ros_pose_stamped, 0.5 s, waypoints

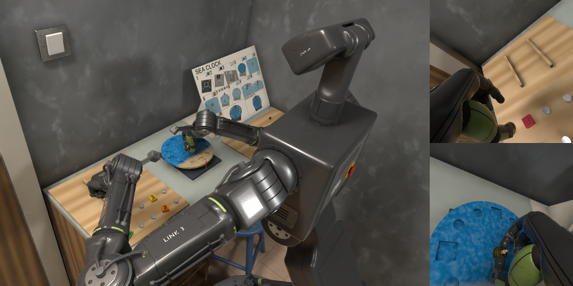R 499 -99 38, 0 1 -100, 88 -48 0, 6, tips 17 32 106, 18 62 108, 7 45 63, -10 43 56, -22 41 51. L 433 296 117, 0 -1 -100, -100 6 0, 21, tips 15 -22 125, 15 -71 126, 7 -44 74, -10 -40 66, -22 -39 59. Base. Camera -164 679 864, 45 -65 -61, -77 -63 9
right_pose: {position: {x: 0.4992, y: -0.0993, z: 0.0375}, orientation: {x: -0.860, y: -0.511, z: -0.003, w: 0.001}}
right_gripper: {position: 0.0064}
right_thumb: {thumb_x: 0.0172, thumb_y: 0.0318, thumb_z: 0.1062}
right_index: {index_x: 0.0178, index_y: 0.0616, index_z: 0.1083}
right_middle: {middle_x: 0.0067, middle_y: 0.0448, middle_z: 0.0628}
right_ring: {ring_x: -0.0098, ring_y: 0.0428, ring_z: 0.0559}
right_little: {little_x: -0.0216, little_y: 0.0413, little_z: 0.0511}
left_pose: {position: {x: 0.4332, y: 0.2957, z: 0.1169}, orientation: {x: 0.685, y: -0.729, z: 0.004, w: 0.003}}
left_gripper: {position: 0.0206}
left_thumb: {thumb_x: 0.0150, thumb_y: -0.0220, thumb_z: 0.1246}
left_index: {index_x: 0.0148, index_y: -0.0715, index_z: 0.1256}
left_middle: {middle_x: 0.0067, middle_y: -0.0436, middle_z: 0.0740}
left_ring: {ring_x: -0.0099, ring_y: -0.0405, ring_z: 0.0660}
left_little: {little_x: -0.0216, little_y: -0.0395, little_z: 0.0591}
base: {forward: 0.0000, left: 0.0000, turn_left: 0.000}

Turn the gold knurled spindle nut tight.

right_pose: {position: {x: 0.5003, y: -0.0996, z: 0.0367}, orientation: {x: -0.595, y: -0.804, z: 0.000, w: 0.001}}
right_gripper: {position: 0.0123}
right_thumb: {thumb_x: 0.0167, thumb_y: 0.0277, thumb_z: 0.1064}
right_index: {index_x: 0.0169, index_y: 0.0657, index_z: 0.1083}
right_middle: {middle_x: 0.0067, middle_y: 0.0445, middle_z: 0.0634}
right_ring: {ring_x: -0.0100, ring_y: 0.0422, ring_z: 0.0561}
right_little: {little_x: -0.0212, little_y: 0.0411, little_z: 0.0513}
left_pose: {position: {x: 0.4330, y: 0.2956, z: 0.1169}, orientation: {x: 0.685, y: -0.728, z: 0.004, w: 0.002}}
left_gripper: {position: 0.0202}
left_thumb: {thumb_x: 0.0152, thumb_y: -0.0220, thumb_z: 0.1247}
left_index: {index_x: 0.0154, index_y: -0.0713, index_z: 0.1252}
left_ring: {ring_x: -0.0099, ring_y: -0.0406, ring_z: 0.0660}
left_little: {little_x: -0.0215, little_y: -0.0395, little_z: 0.0591}
base: {forward: 0.0001, left: 0.0001, turn_left: 0.000}
